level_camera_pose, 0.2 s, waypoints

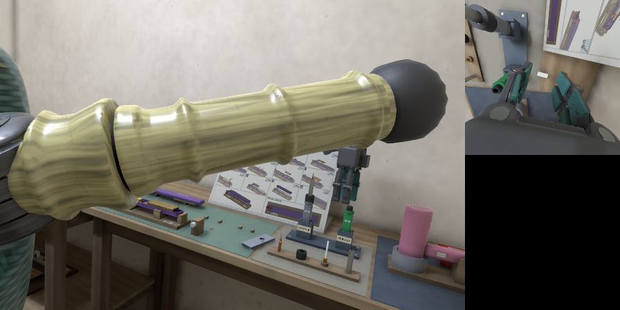R 361 233 912, -1 100 -1, 63 2 78, 48. Base. Camera 368, 2 16 99, 99 -10 0
R590558478499600499563502578048 B500500500

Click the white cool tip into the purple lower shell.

R591572479500600500564500577048
